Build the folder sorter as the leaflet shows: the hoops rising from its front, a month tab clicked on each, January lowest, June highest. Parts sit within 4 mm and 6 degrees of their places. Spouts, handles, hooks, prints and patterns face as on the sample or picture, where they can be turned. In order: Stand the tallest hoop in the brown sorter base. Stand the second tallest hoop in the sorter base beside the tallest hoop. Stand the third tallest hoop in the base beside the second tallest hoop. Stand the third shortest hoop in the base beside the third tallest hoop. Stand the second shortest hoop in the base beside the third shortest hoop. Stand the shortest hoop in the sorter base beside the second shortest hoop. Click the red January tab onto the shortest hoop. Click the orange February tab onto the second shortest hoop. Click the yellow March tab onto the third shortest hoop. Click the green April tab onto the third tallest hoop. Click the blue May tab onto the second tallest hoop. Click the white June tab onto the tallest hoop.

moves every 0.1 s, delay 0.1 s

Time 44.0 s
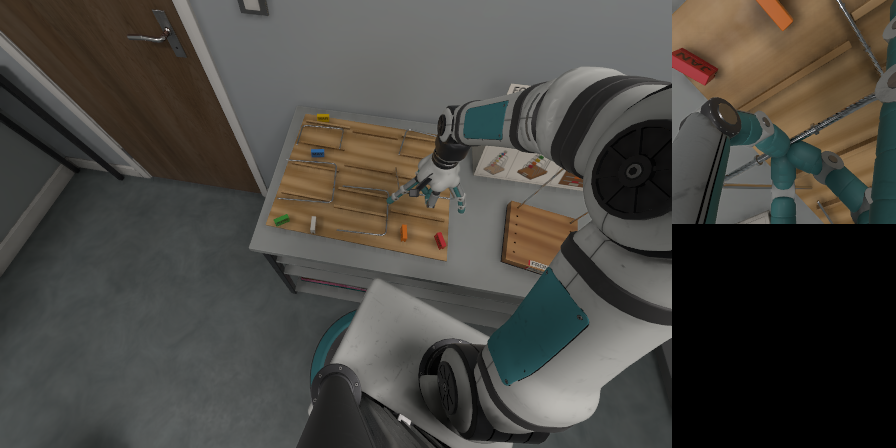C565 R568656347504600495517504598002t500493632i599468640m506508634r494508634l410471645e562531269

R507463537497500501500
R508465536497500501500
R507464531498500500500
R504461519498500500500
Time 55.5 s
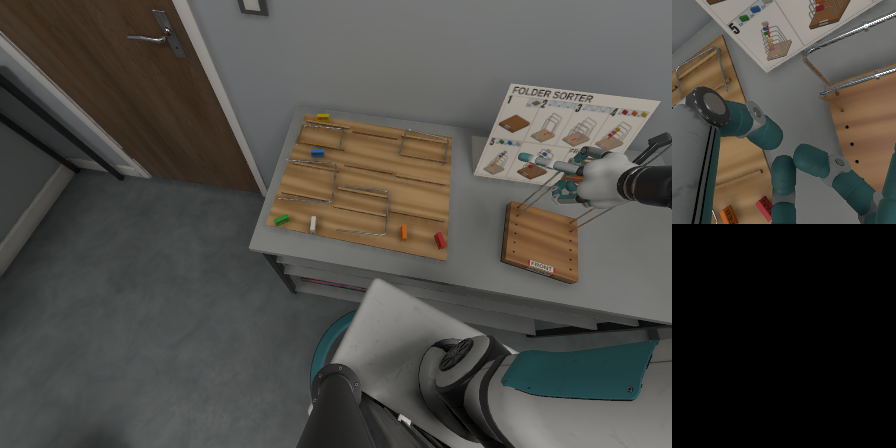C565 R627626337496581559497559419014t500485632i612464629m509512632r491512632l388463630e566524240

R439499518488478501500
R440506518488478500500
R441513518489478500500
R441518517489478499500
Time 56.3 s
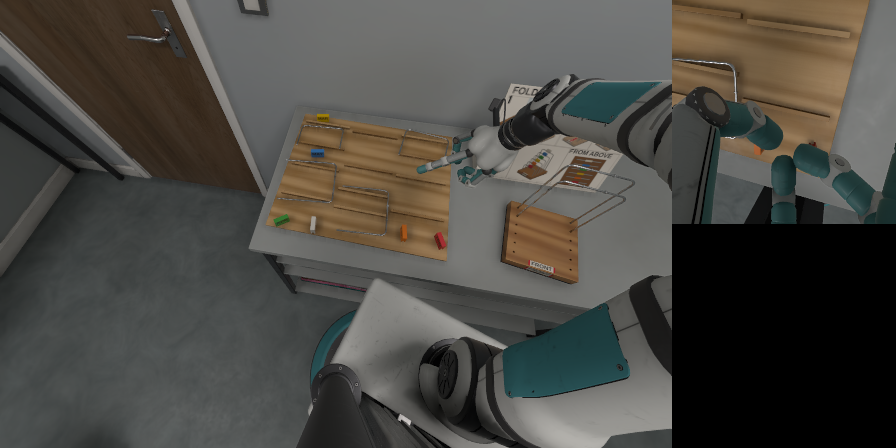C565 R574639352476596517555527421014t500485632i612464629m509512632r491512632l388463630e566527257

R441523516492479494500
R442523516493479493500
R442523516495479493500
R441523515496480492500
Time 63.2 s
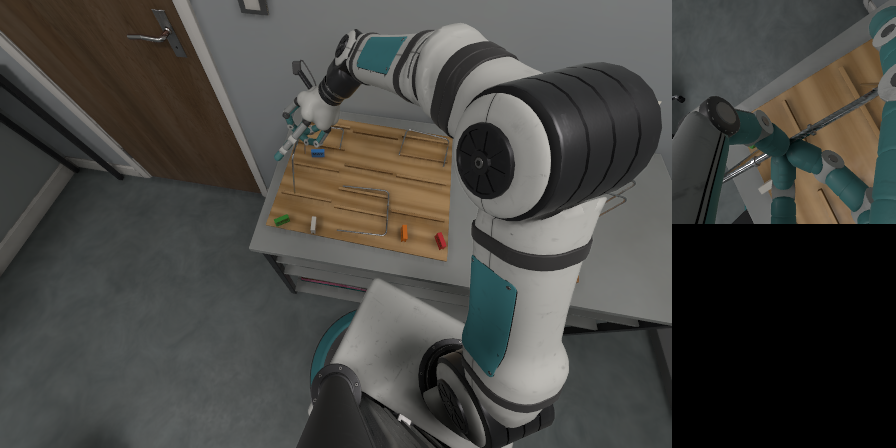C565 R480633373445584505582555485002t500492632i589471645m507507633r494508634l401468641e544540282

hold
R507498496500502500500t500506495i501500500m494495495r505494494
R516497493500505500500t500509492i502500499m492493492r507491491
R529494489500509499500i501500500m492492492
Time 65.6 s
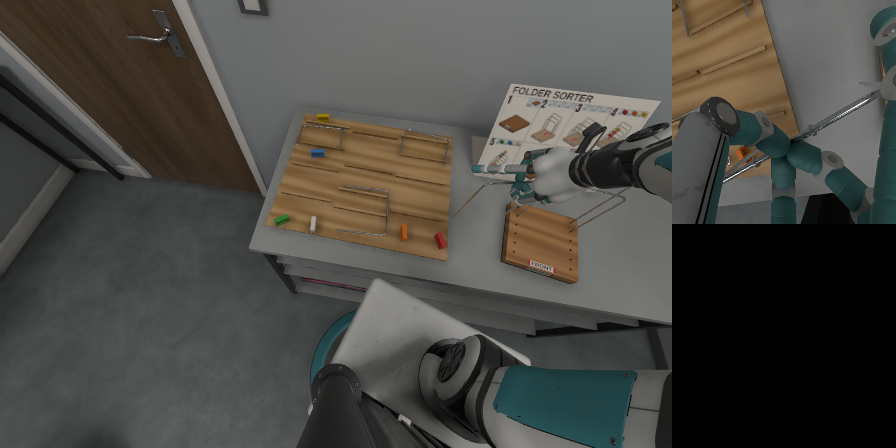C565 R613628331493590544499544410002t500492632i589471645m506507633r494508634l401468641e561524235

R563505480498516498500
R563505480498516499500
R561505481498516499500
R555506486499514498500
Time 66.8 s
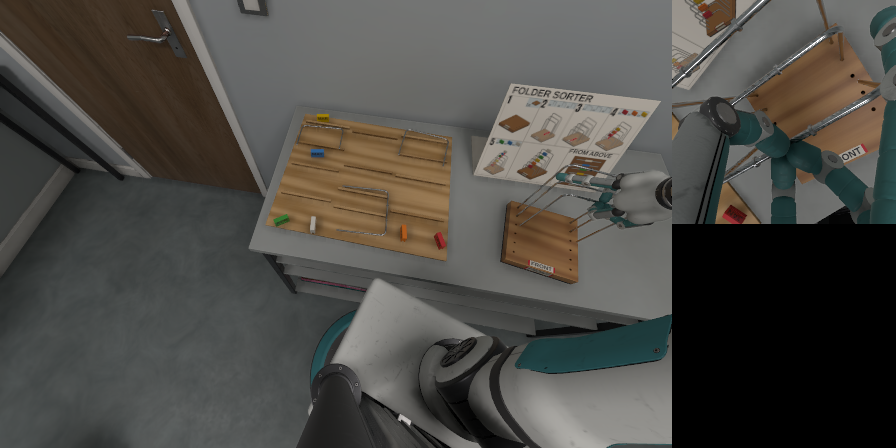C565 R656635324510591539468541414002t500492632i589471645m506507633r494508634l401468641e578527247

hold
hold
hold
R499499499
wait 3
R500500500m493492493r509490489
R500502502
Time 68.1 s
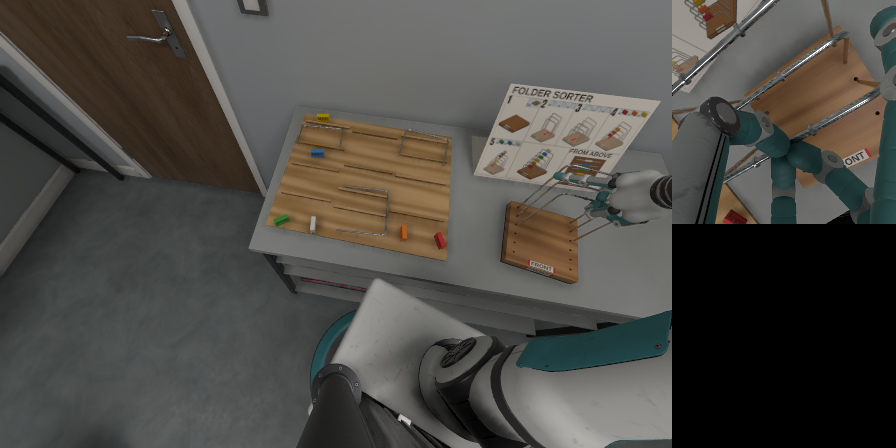C565 R656638326511591539467540415002t500492632i589471645m506507633r494508634l401468641e580528249

R500500501501500500500
hold
hold
hold
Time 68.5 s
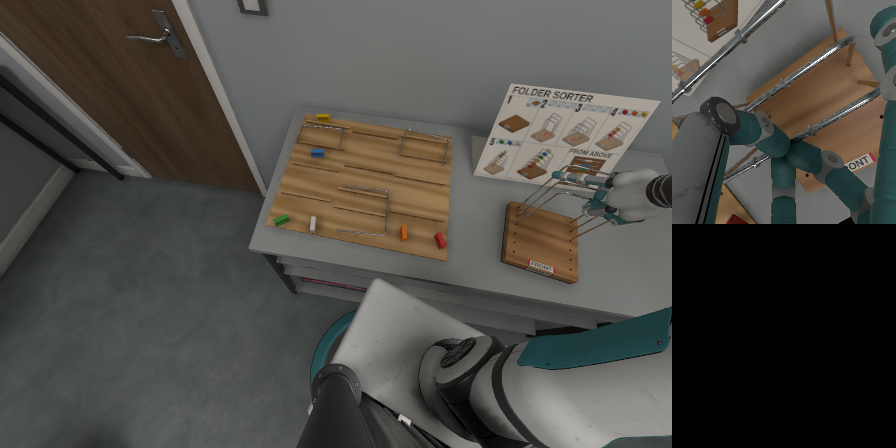C565 R657638327511591540467541415002t500492632i589471645m506507633r494508634l401468641e581528250

R500500498
R500501498
R500503497
R500505497
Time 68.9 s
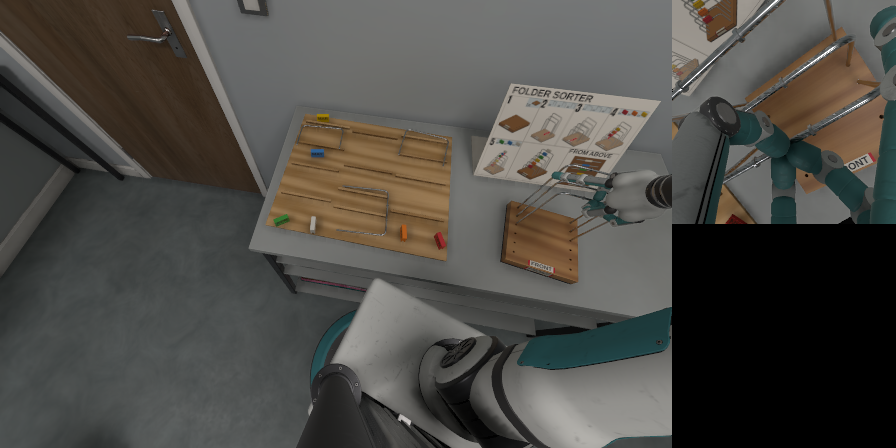C565 R657639327511591540467541415002t500492632i589471645m506507633r494508634l401468641e581528250

R500504498
R500503499
hold
hold
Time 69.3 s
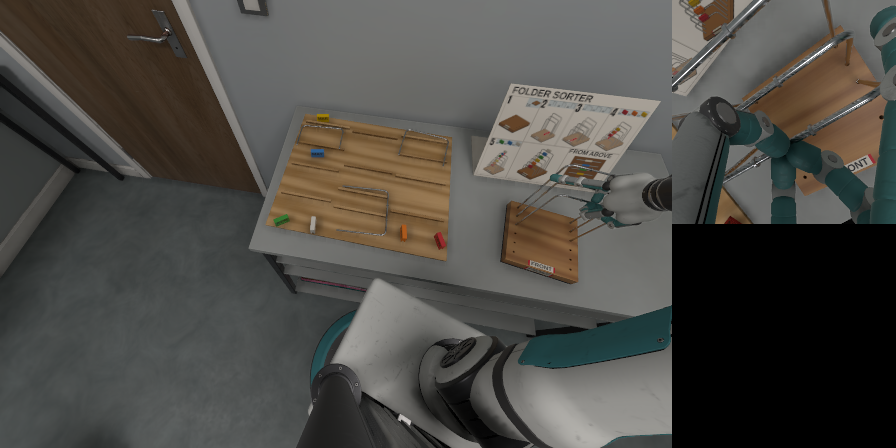C565 R657641327511591540467541415002t500492632i589471645m506507633r494507633l401468641e582528250

hold
R500500499503499501500t500514488i501500500m491488489r512487484
R500501499507499500500t500516485m489486486r513485481
R500501498511499499500t500517484m489486485r513484480
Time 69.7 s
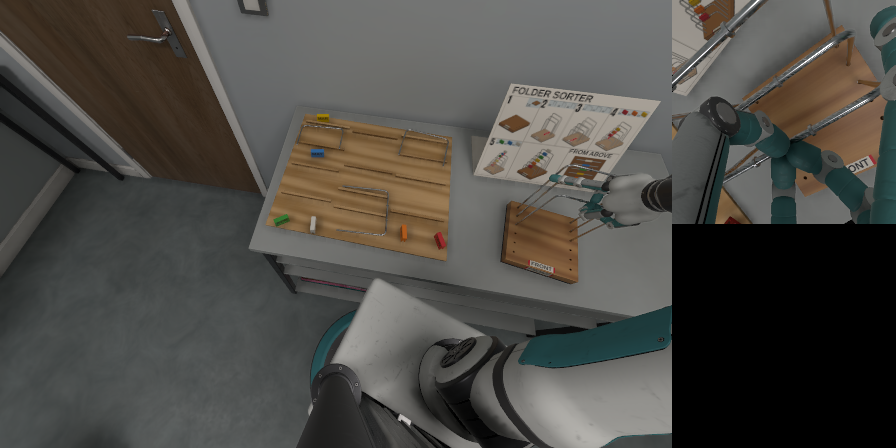C565 R657641327510590543467544416001t500492632i590471645m506507633r494507633l401468641e582528250

R499502498513500497500i499500500
R500502499514500495500r513484480
R500502499512500493500
R500502499510501492500
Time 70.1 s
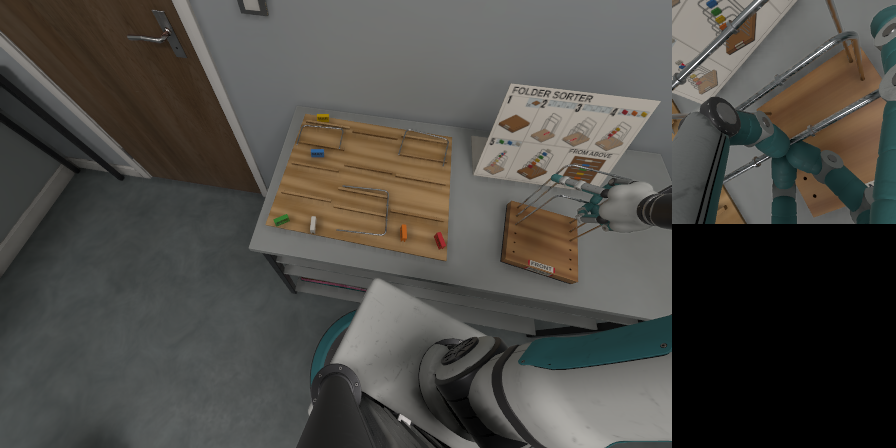C565 R657641327515580559471560426001t500492632i589471645m506507633r495507633l401468641e581527247

R500503500507502493500
R501506500504501495500
R501509501502500497500
R501511501
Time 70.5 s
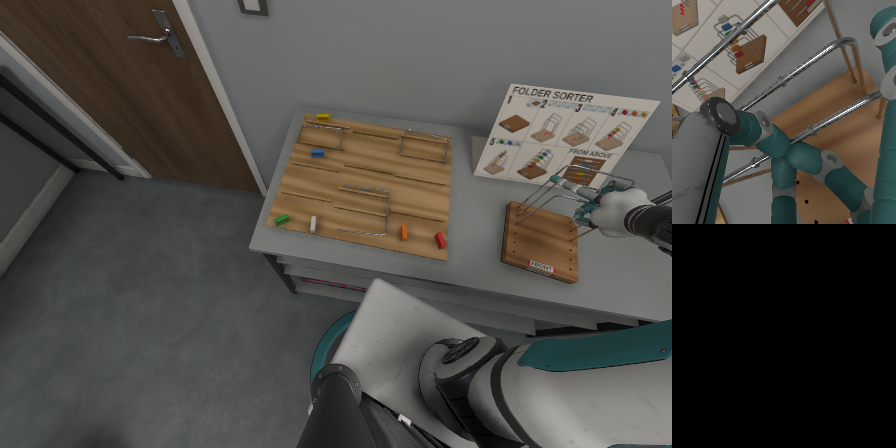C565 R657642327523573565475569432001t500492632i589471645m506507633r495507633l401468641e581528247

R501511502
R501509502
R501507501
Rm490486487
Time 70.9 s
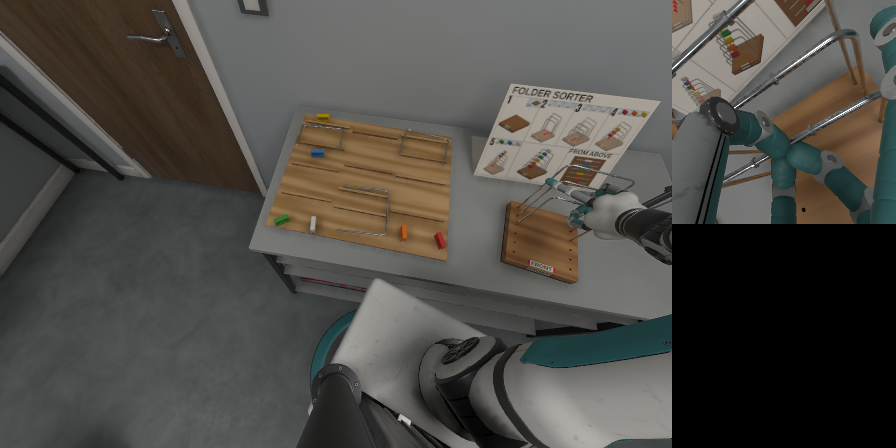C565 R658645328523572566476569432001t500492632i589471645m506507633r495507633l401468641e583528249

hold
hold
R500503500t500509493m495493494r507492492l499500500
R500500500t500501500m500499500r501500500
R501499500t500499500m500501500r500501500
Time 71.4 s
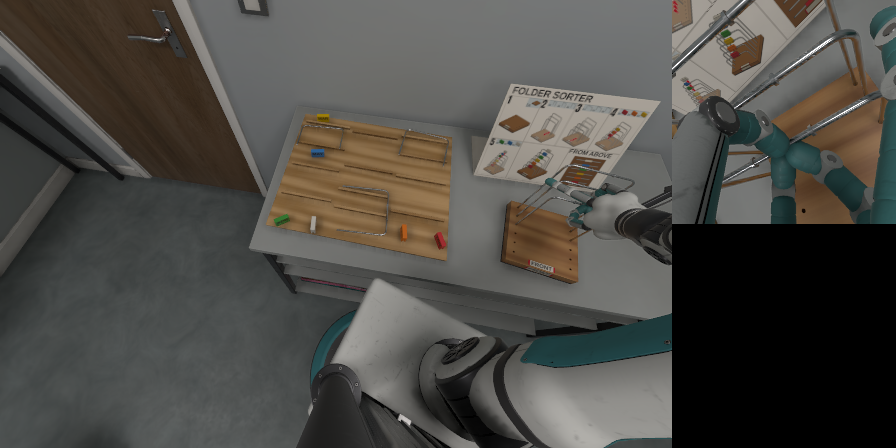C565 R658645328523572565476569432001t500492632i589471645m506507633r495507633l401468641e583528249

Rm501501500r500501500
Rt500499499r500501499l501500501
Rt500498499i502500499m500501499r500501499l500500501
Rt500494500i503499499m502504499r498504499l499499499
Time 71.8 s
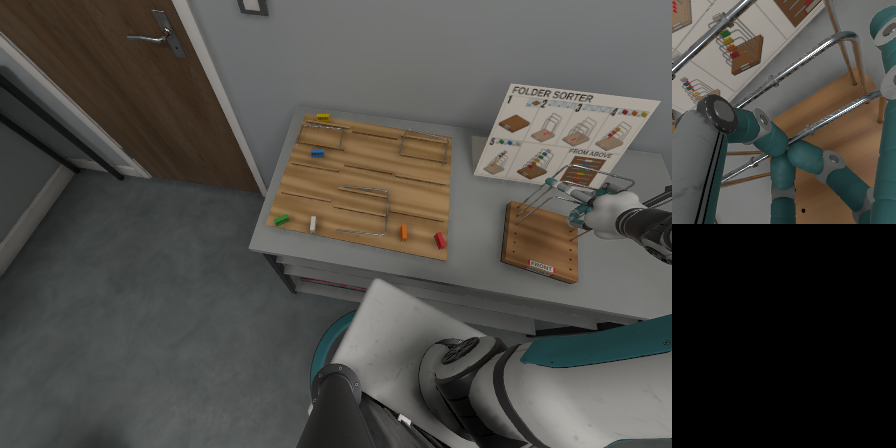C565 R658645328523572565476569432004t500490632i589471645m507508633r493508633l401468640e583528248

Rt500493501i513496493m503505500r497505500l493498494
Rt500495501i516495491m502505500l494498496
Ri515495490l488496490
Rt500501500i512496491m499500500r501500500
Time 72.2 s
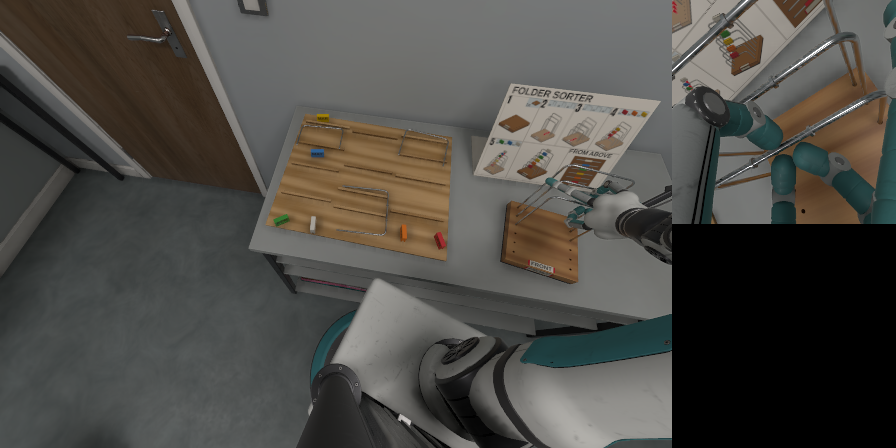C565 R658645328523572565476569432015t500484632i602467638m509512632r491512633l398467639e583528249

R499498498i508498493l494498495
R498495496l494498495
R495490492i503499497
R491484488500499500500
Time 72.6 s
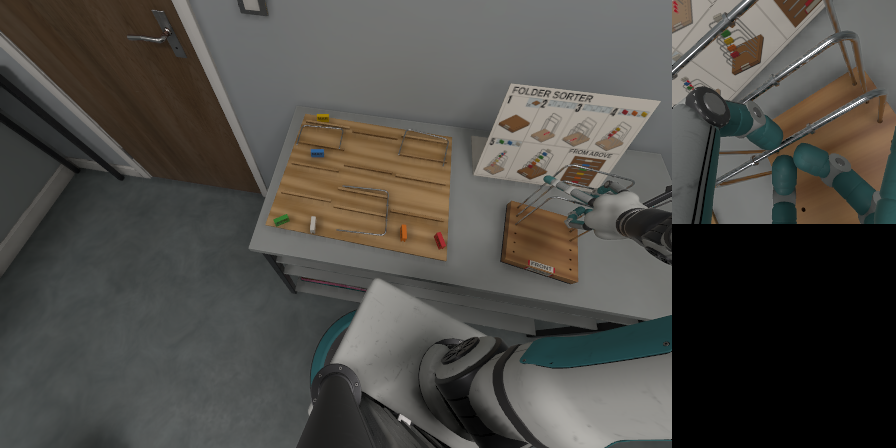C565 R657644327523572565476569432014t500485632i611464631m509512632r492512633l389464631e580527247

R481481486499495500500
R469481485497489500500r499500500
R456485488493482501500
R447490492490477501500
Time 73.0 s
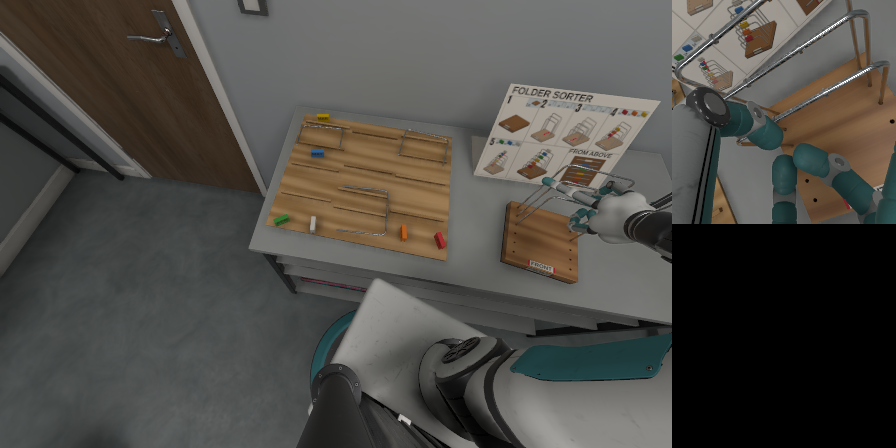C565 R646637322516574565484567428013t500485632i612463629m509512632r491512633l387463629e568525239

R442496496487473500500
R440500501485471499500
R441507508484471499500
R442514515485471498500
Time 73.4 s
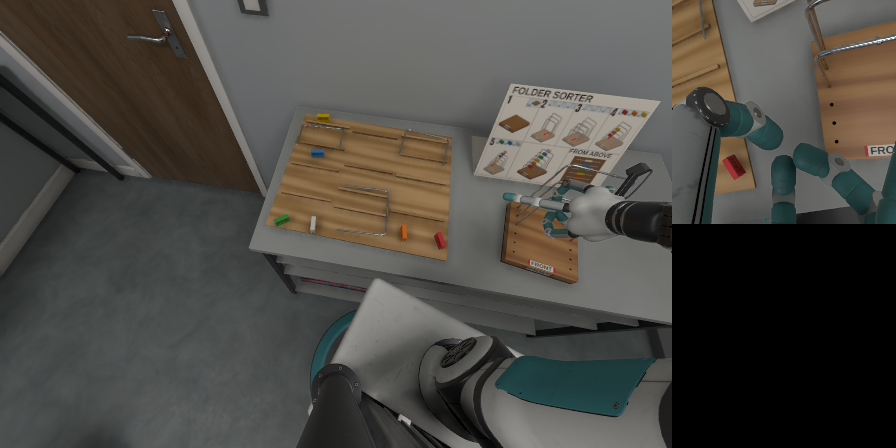C565 R621636321493586551516551416014t500485632i612463629m509512632r491512633l387463629e561524236

R444520521486471497500
R446524524487472496500
R446525526489472495500
R446525526490472494500
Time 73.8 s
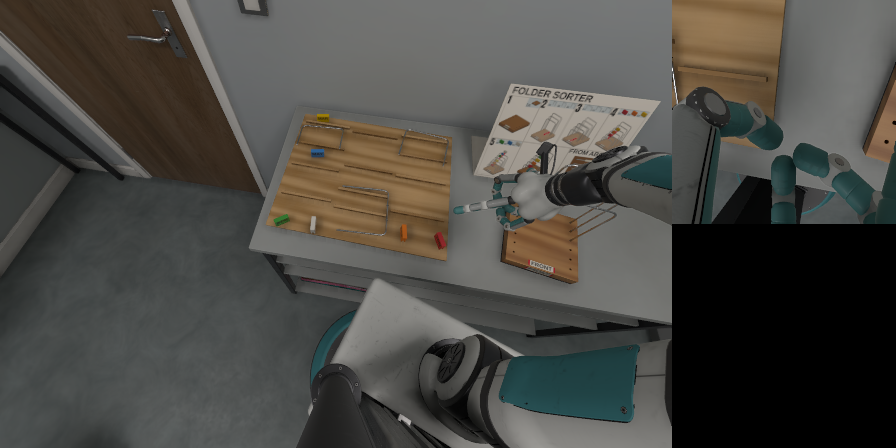C565 R596645329483595526554531422014t500485632i612463629m509512632r491512633l387463629e566525245

R445525526491472492500
R445525525492472491500
R445525525494473491500
R446525524495474491500
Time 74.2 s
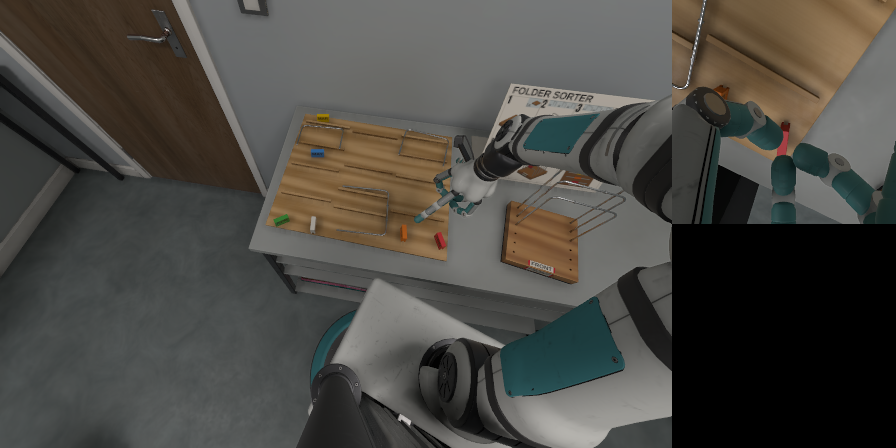C565 R573657340489599506585512449014t500485632i612463629m509512632r491512633l387463629e564529263

R447526523496476491500
R451525521498478491500
R461523516500482493500
R472521511501487495500
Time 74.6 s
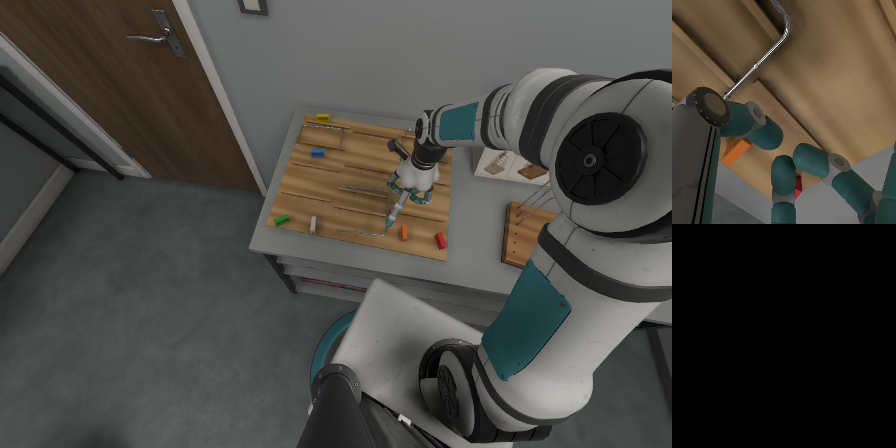C565 R551668350504600498598496481014t500485632i612463629m509512632r491512633l387463629e555536278

R485515506501493497500
R494509502
R499504500
hold
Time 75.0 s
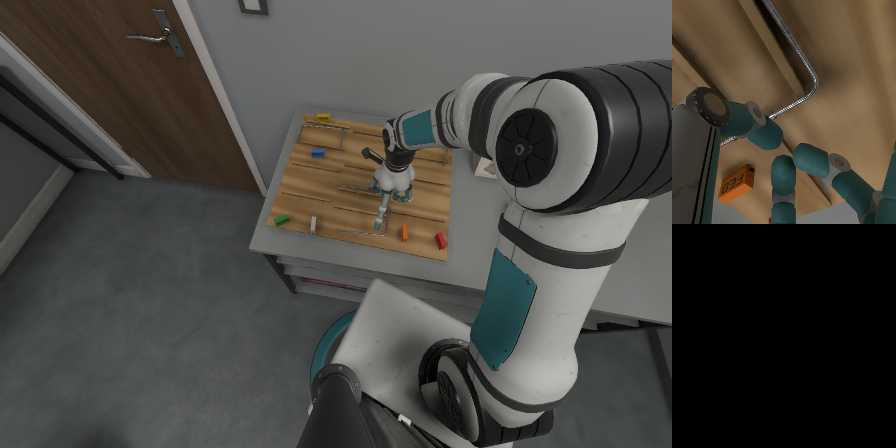C565 R545674352508600499599492490014t500485632i612463629m509512632r491512633l387463629e552539282

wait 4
R501499498
hold
hold
hold
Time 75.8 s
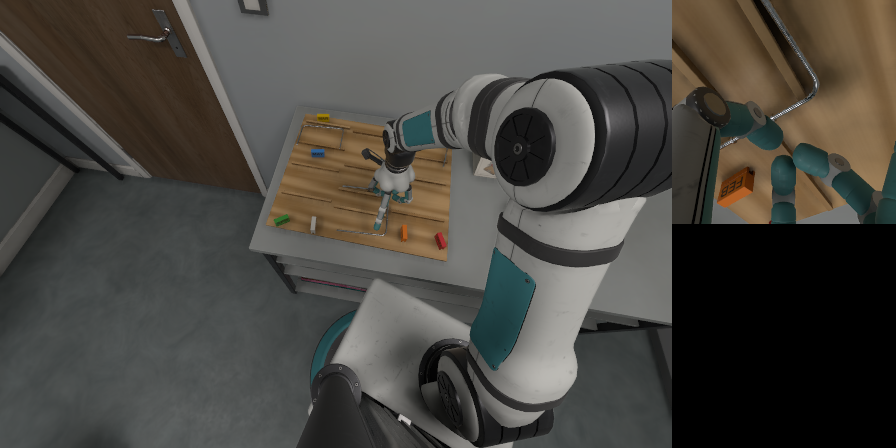C565 R545674352507600500599493490014t500485632i612463629m509512632r491512633l387463629e552539282

R501502499500499500500
R501507498
R501514497
R501519497
R501518498
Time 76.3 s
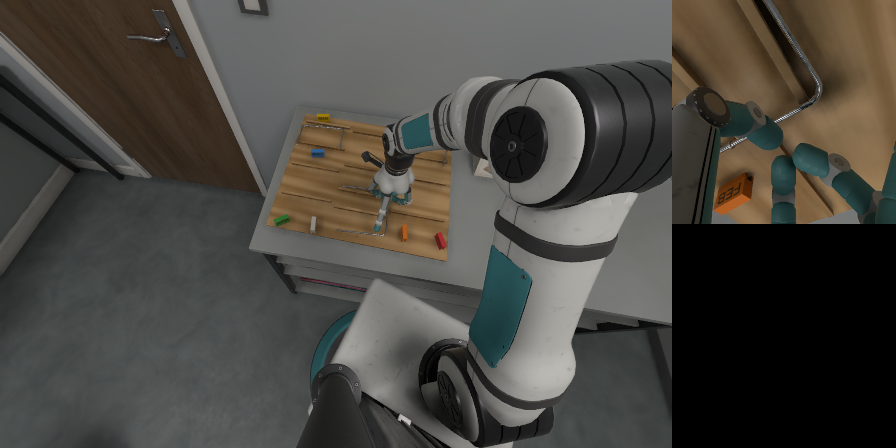C565 R545679352507600499599493491014t500485632i612463629m509512632r491512633l387463629e552541286

R501515498500500501500
R500509498
R500505499
hold
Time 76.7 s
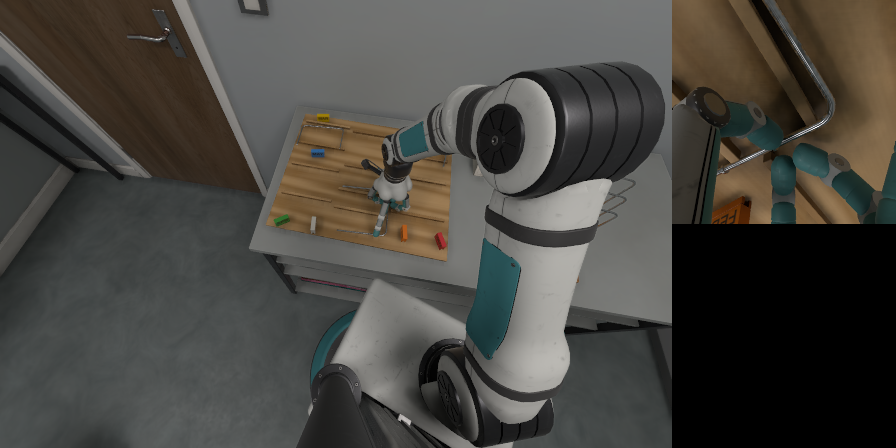C565 R546685352507600499599493491014t500485632i612463629m509512632r491512633l387463629e552544289

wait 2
Rt500503500m498497500r502497500
Rt500505500m497496500r503496500
Rr503496500
Rt500505500m497496500r504496499
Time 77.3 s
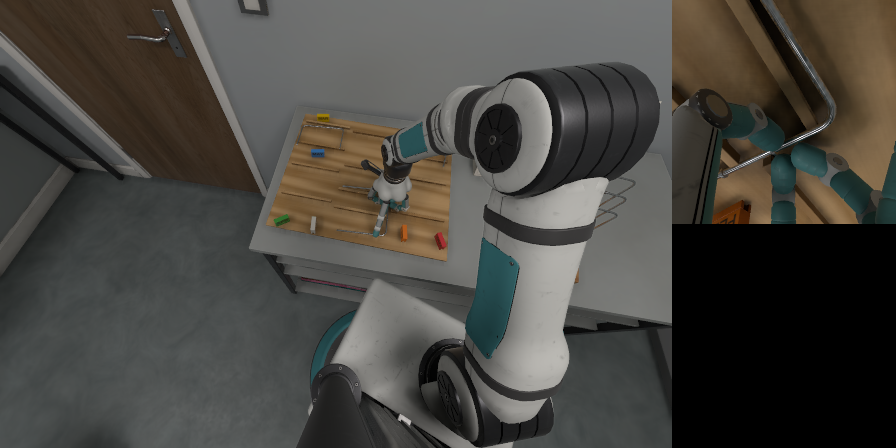C565 R546686352507600499599493491008t500488632i612463629m507509633r492510633l387463629e552544289

Rt500505500m497496500r504496499
Rt500503500m496495501r501500499
Rt500501499m498499498r502498498
Rt500502497i498501502m497498496r503497496l501500501
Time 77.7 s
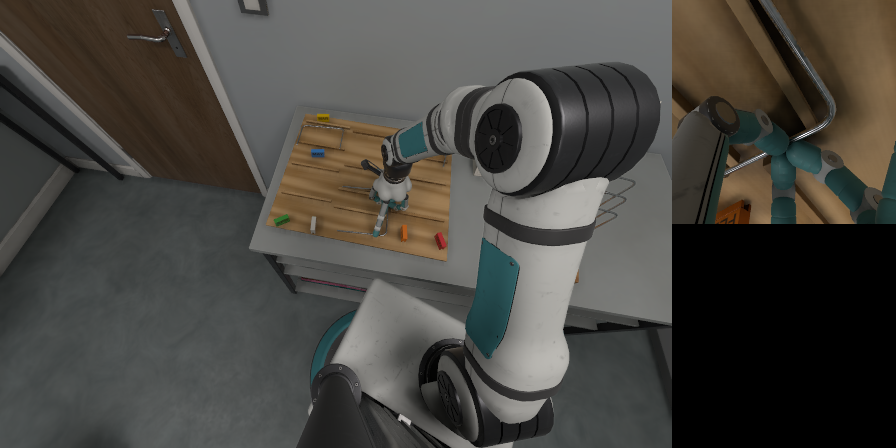C565 R546685352507600499599493491003t500491633i612463629m506507635r493509634l387463629e552544289

Rt500505495i495502505m497497494r505495495l504501504
Ri494502505m496496495r505494495l507503506
Ri494502505l507503506
Ri494502505l506502505
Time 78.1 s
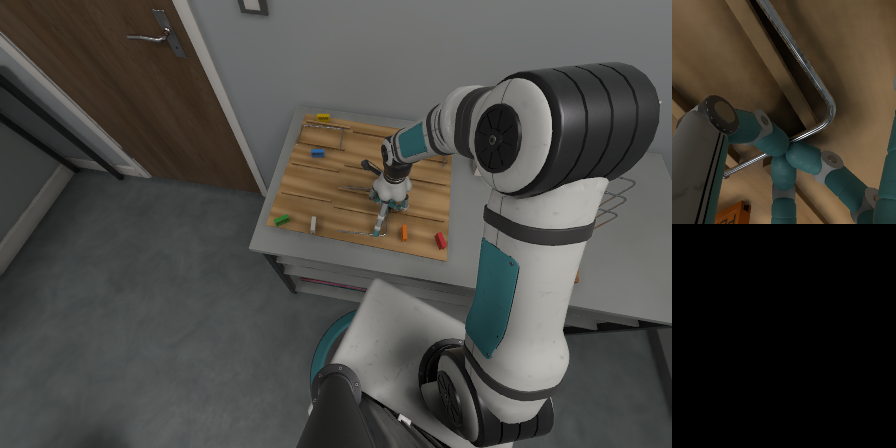C565 R546686352507600499599493491003t500491632i607465634m506507633r494509634l393466634e552544289

Ri494502505l506502505
Ri494502504l506502505
Ri494502504l506502505
R500497499i495502503
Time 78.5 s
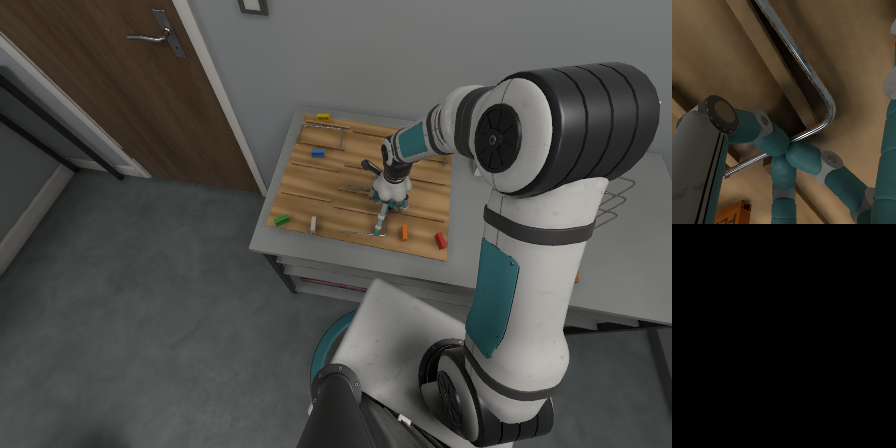C565 R546685352506600499599493491003t500491632i600468639m506507633r494509634l396467637e552544289

R500494499i494502504
R497493501501499499500
R493495505i495501503
R492499506
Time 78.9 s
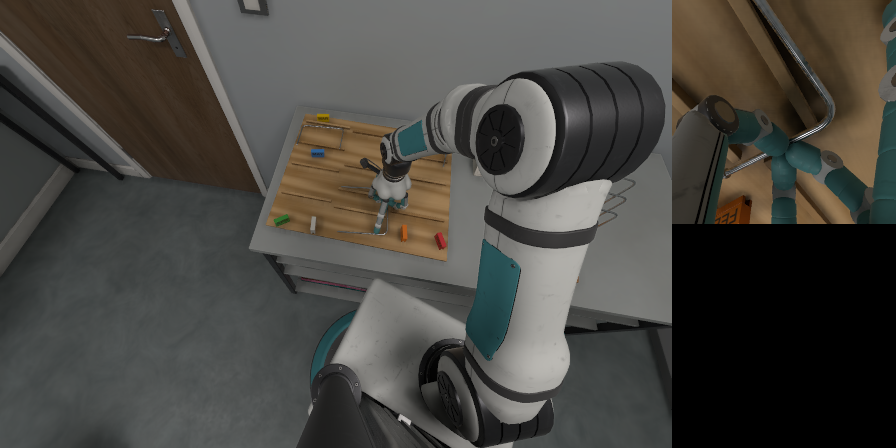C565 R544684353507600500599493492003t500491632i595469643m506507633r494509634l400468640e551543288

R495502504
R498503501
hold
hold
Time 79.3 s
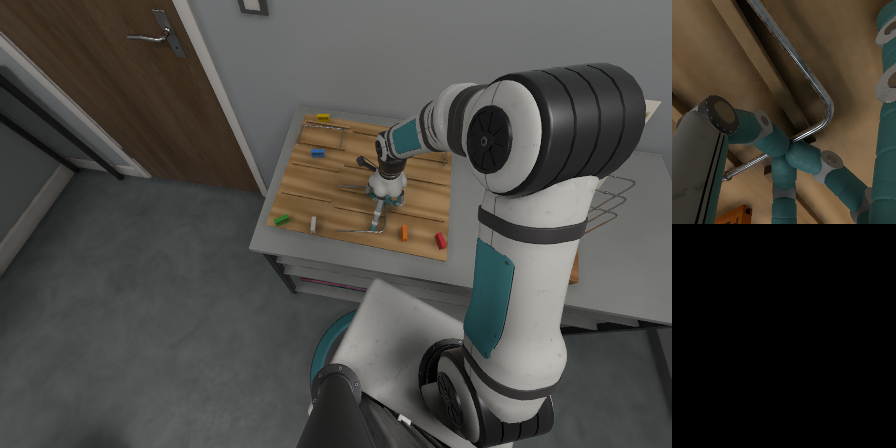C565 R542684354507600499599493492003t500491632i593469644m506507633r494509634l400468640e550544289

R500500499t500503498m497497497r503496496
R500500500t500501499m499499499r501498499
R500500501t500499500m500501500r500501500
hold
Rt500499500m501501500r500501500l501500500
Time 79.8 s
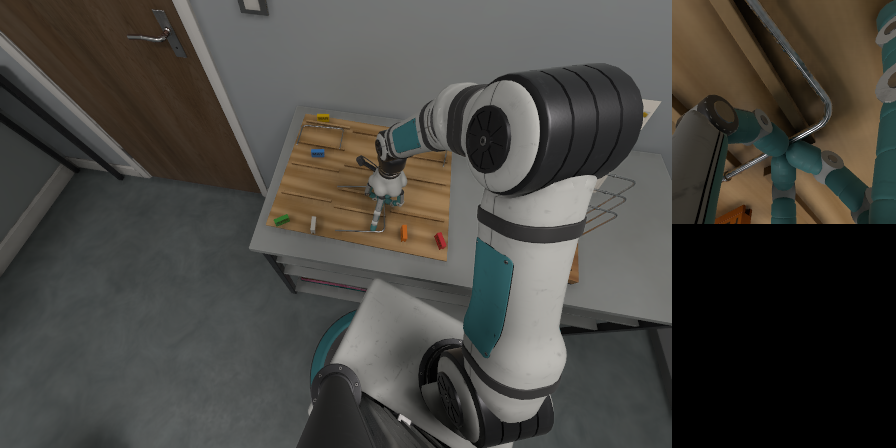C565 R542684355507600499599493492004t500491632i593470644m506507633r493509634l399468639e550545290

Rt500498500m501501500r500501500
Rt500496500m502503500r498503500l501500501
Rt500496500m502503500l499499500
hold
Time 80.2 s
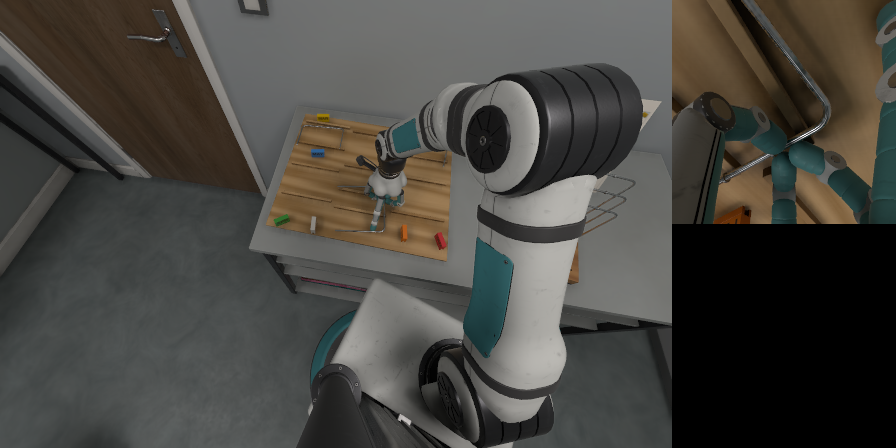C565 R542684355507600499599493492010t500487632i593469644m508510633r492512634l398468639e550545290

Rr499502500l503501502
R501498499i501500499m501502500l500501500
R501497499t500498500i509497494m501503499r499501499l492497494
R500495499i513496491m501502500l492497493
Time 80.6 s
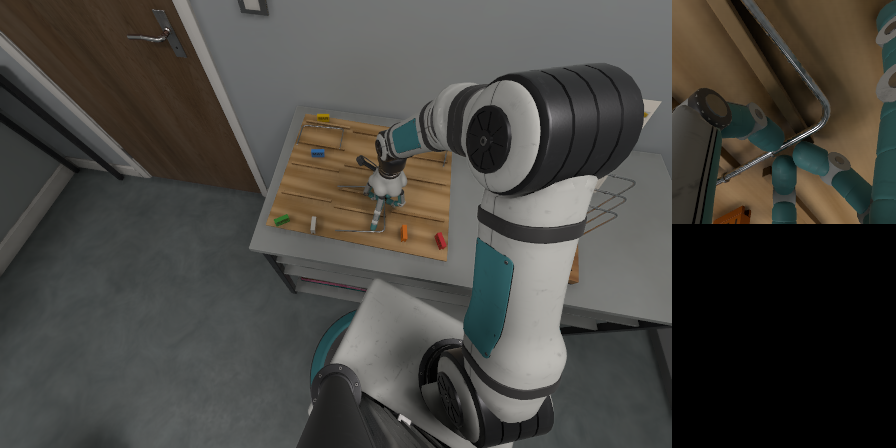C565 R543684355507600500599493492014t500486632i594469643m509512633r491513634l400468640e550544289

R500492499500499500500i513496491l488495490
R500490498i512496491m500501500r500500499
R500491493t500499501i509497493
R500494488500499500500
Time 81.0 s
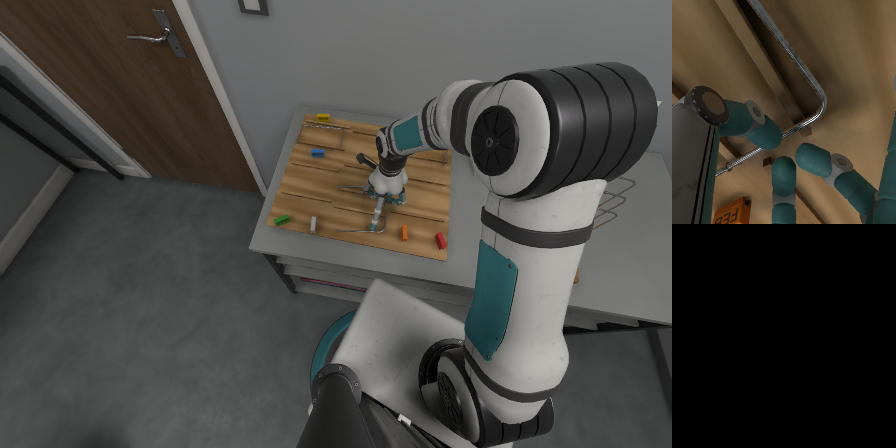C565 R542681354507600500599493493016t500484632i610464632m510513633r490513633l389464631e550542287

R500498484500498501500l498499498
R500500484i501500499
R500500486500499501500
R500499490
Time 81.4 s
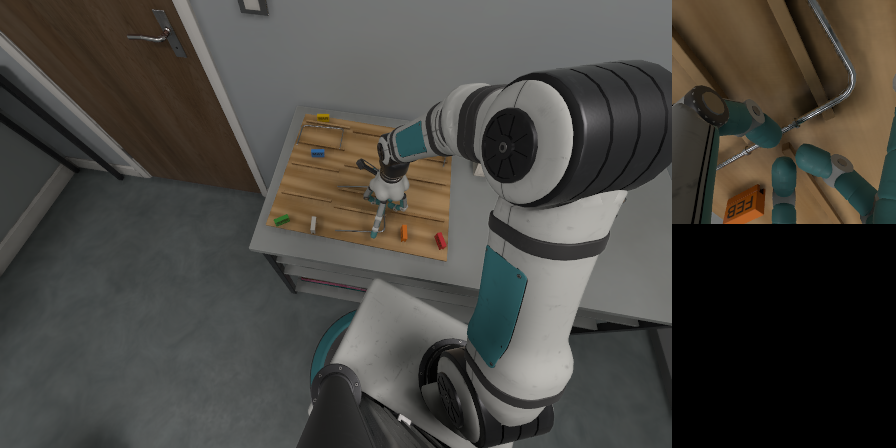C565 R542681349506600500600494495017t500483633i612464630m510513632r490513632l388463630e551540284

R500499495i502499498
hold
Ri502499498
hold
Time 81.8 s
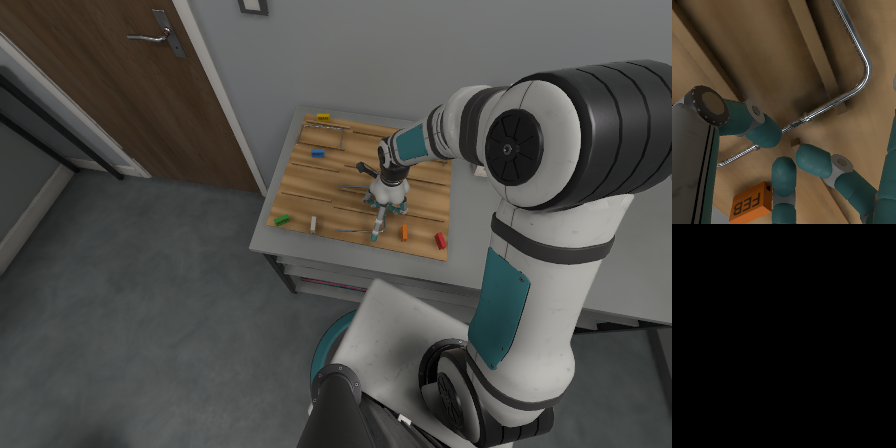C565 R542681347506600500600494495017t500483633i613463629m510513632r490513632l388463630e551540283

hold
R500501499500500501500
R500503498500500502500
R501506498
R501508498501500501500
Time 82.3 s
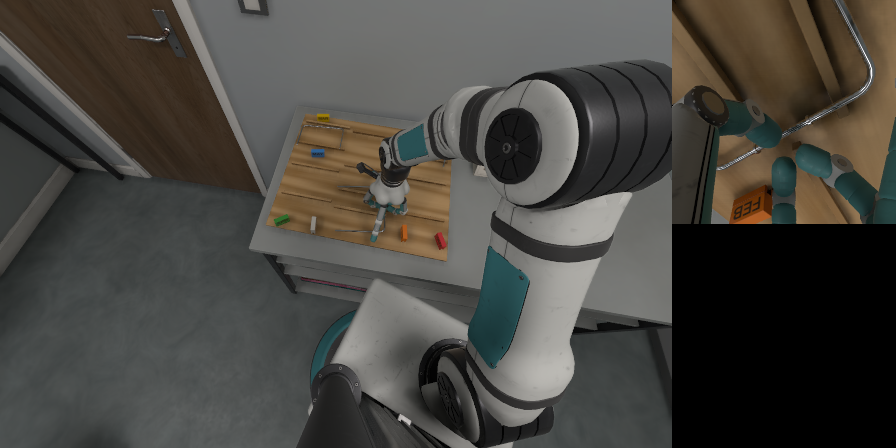C565 R542683347504600499600496495017t500483633i613463629m510513632r490513632l388463630e551540284

R500507499
R500504499
hold
hold
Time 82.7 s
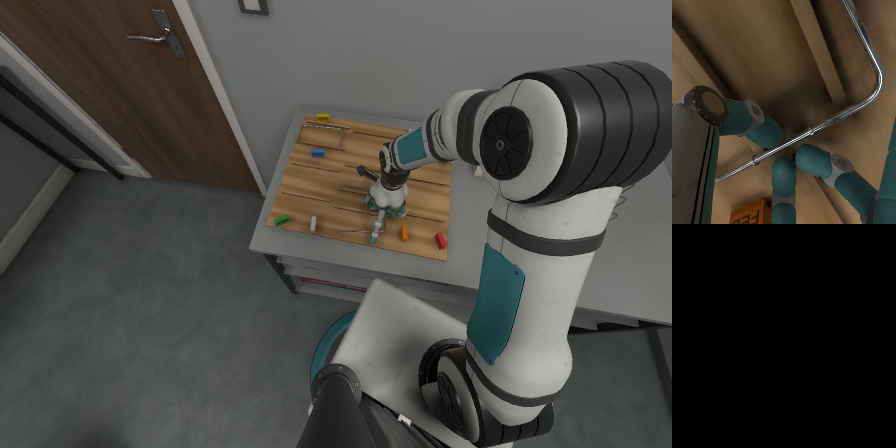C565 R542685347504600500600496495017t500483633i613463629m510513632r490513632l388463630e551541286

hold
Rt500504500m498497500r502497500
Rt500505500m497496500r503496500
Rt500505500
Rt500505500m497496500r503496500
Rt500505500m497496500r503496500
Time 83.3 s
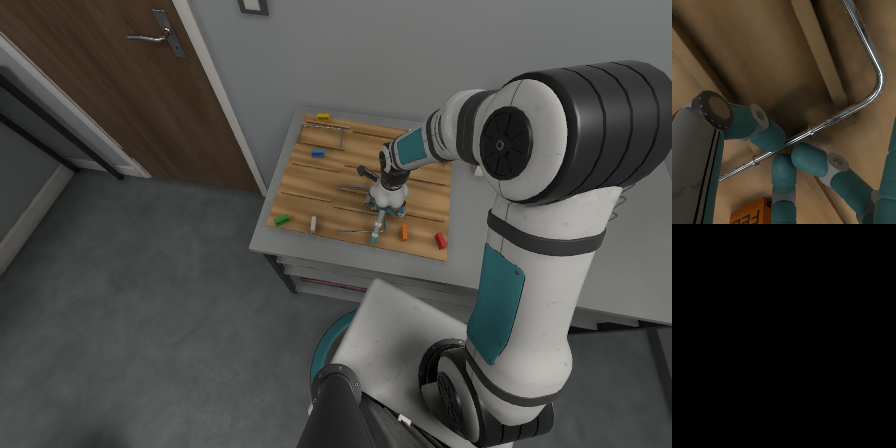C565 R542685347504600500600496495008t500488633i613463629m507510633r493510633l388463630e551541285

Rt500505500m497496500r503496500
Rt500505499m496495500r504495500
Rt500502498m498499498r502499498
Rt500503496i498501502m497497495r503497495l502501501
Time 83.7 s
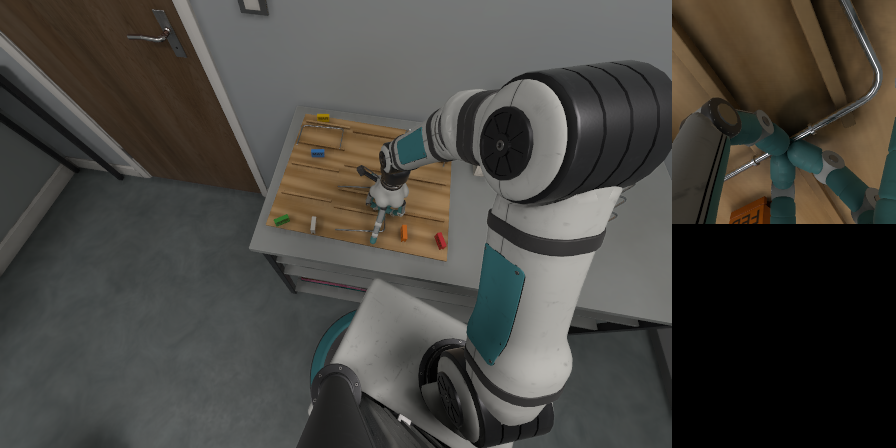C565 R542685347504600500600496495002t500492634i613463629m507507635r494507635l388463630e551541285

Ri496502504l504501503
Rt500505497i495502505m496496496r504496496l505502504
Ri494502505l506502505
Rt500506497i495502504m496495497r504495496l506502505
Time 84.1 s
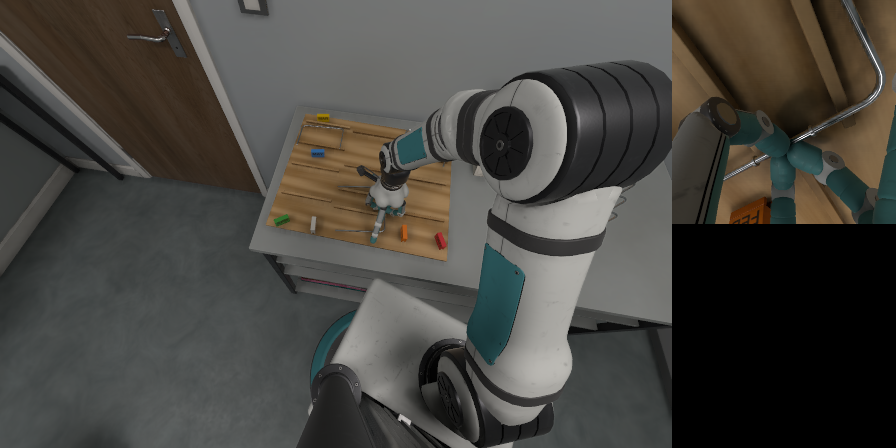C565 R542685347504600500600496495003t500492633i609465633m506508633r493508634l392465633e551541285

Rt500506496i495502504m495494495r505494495l506502505
Ri494502505l506502504
R500498499i494502504l506502504
R500496499500500501500i494502504l506502504
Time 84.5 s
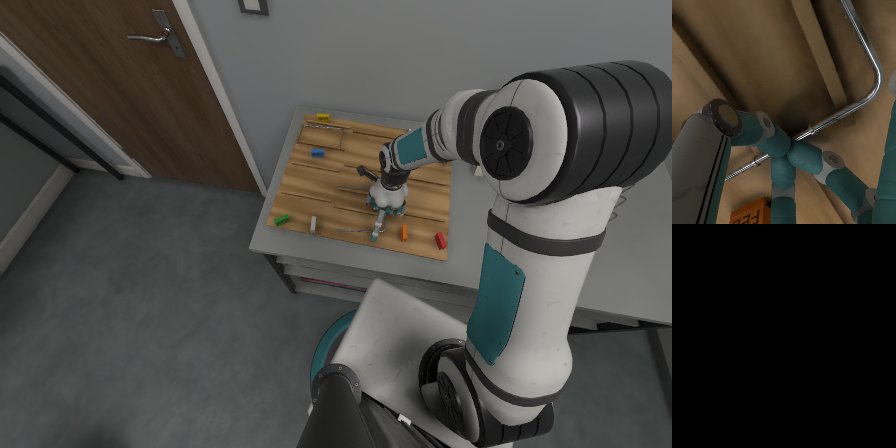C565 R542685347504600500600496495002t500493633i603467638m506508634r494508634l399467638e551541285

R498488499500500503500t500505496i497501502m496495495l507502504
R496477499500500506500i495501503l507502504
R491467500500500510500l506502503
R486460500500500514500m496495496l505502503
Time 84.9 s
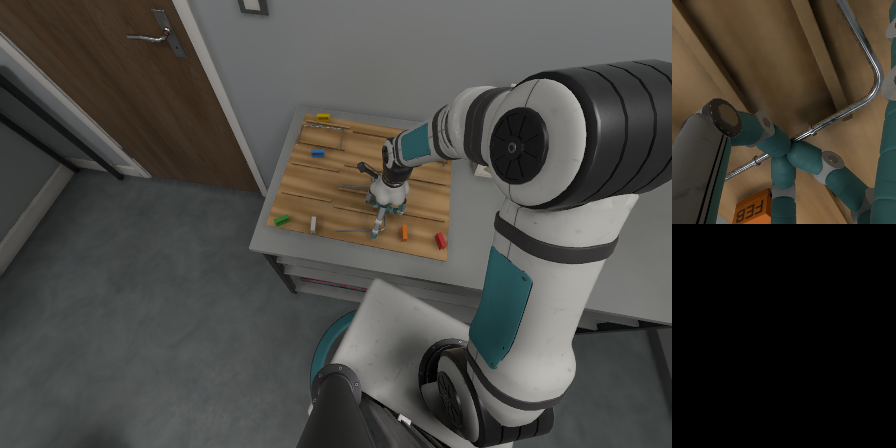C565 R540678347497600500600503495002t500493633i597469641m506508634r494508634l406469643e553537280

R479459500501500517500r504495495
R474461500501500520500l502501501
R472463501501500520500
R473464501501500518500
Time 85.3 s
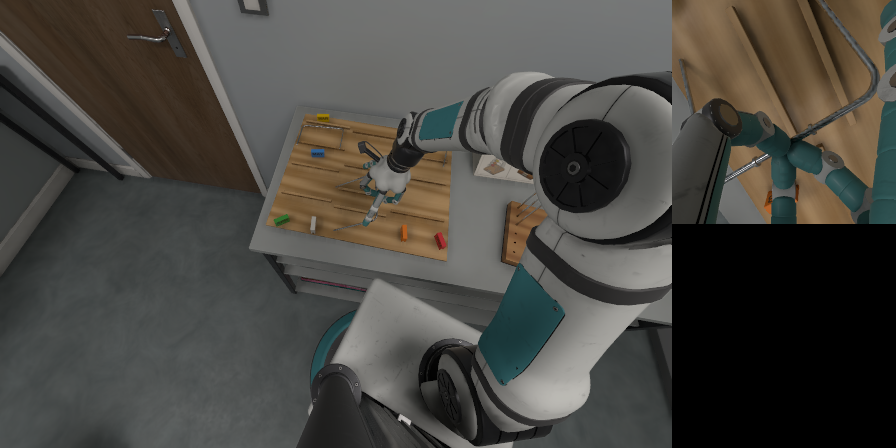C565 R530661347471596501596529495002t500493633i595469643m506508634r494508634l410471645e556532271

R479463500501500515500
R488460500500500512500
R496465499500500509500
R499476499500500505500
